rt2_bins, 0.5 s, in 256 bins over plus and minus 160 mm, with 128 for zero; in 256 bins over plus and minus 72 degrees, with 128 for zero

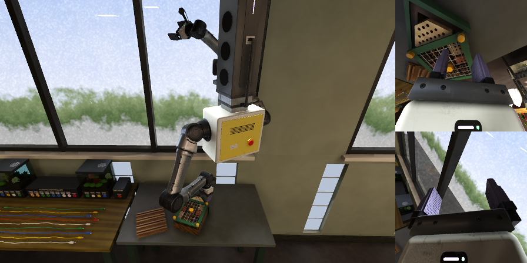R 400 175 1212, 90 44 -1, 36 -72 59, 94. L 68 128 172, 0 0 -100, -96 -26 0, 49. Base. Camera -836 609 1189, 81 -38 -44, -42 -91 0

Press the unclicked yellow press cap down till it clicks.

0 128 128 128 128 128 128 0 110 162 159 128 128 128 1 128 128 128
